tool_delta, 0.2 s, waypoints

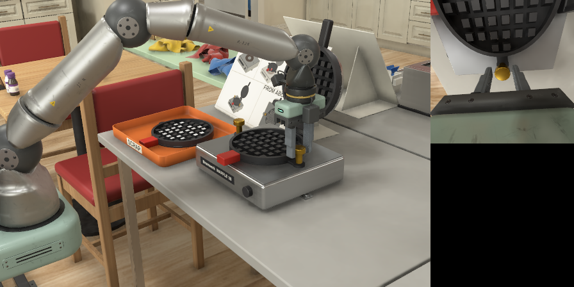R 170 495 1099, 0 100 0, 83 1 56, 39. Camera 607, -2 40 92, 100 4 0

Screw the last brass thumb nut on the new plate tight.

R500501500499500449500
